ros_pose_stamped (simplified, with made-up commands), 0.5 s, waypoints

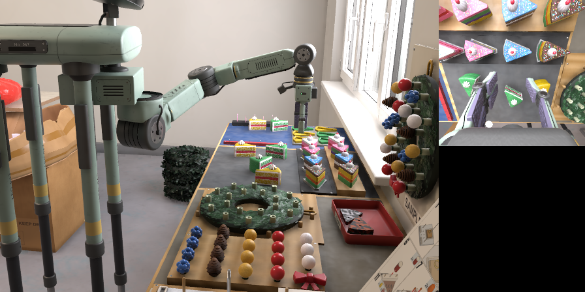R 747 208 173, 1 1 -100, -16 -99 -1, 56. Base. Camera 412 -1306 553, 3 96 -29, 100 -3 1
pose: {position: {x: 0.7469, y: 0.2083, z: 0.1733}, orientation: {x: -0.997, y: 0.080, z: -0.004, w: 0.003}}
gripper: {position: 0.0560}
base: {forward: 0.0000, left: 0.0000, turn_left: 0.000}

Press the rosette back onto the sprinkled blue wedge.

pose: {position: {x: 0.7091, y: 0.2156, z: 0.1793}, orientation: {x: -0.997, y: 0.078, z: 0.002, w: -0.001}}
gripper: {position: 0.1181}
base: {forward: -0.0002, left: 0.0001, turn_left: 0.000}
